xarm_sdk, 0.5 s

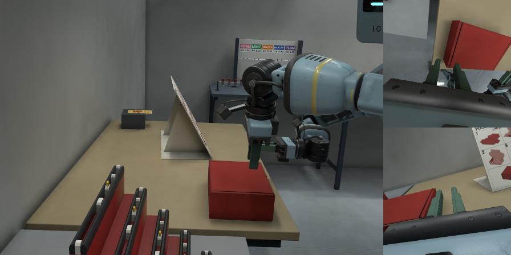R 527 -194 112, 100 -6 2, -6 -100 -3, 20. L 605 171 183, -1 -26 -97, -5 -97 26, 29. Base. Camera 790 1085 484, -4 -97 -24, -100 3 4
right.set_servo_cartesian([527.2, -193.8, 111.6, -48.6, -87.8, -134.6])
right.set_gripper_position(153)
left.set_servo_cartesian([605.2, 171.2, 183.4, 165.1, -0.2, -2.9])
left.set_gripper_position(227)
base.move(0.0, 0.0, 0.0)

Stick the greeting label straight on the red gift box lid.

right.set_servo_cartesian([553.6, -283.5, 134.0, 90.2, -69.7, -264.9])
right.set_gripper_position(207)
left.set_servo_cartesian([605.1, 171.1, 183.5, 165.1, -0.2, -3.0])
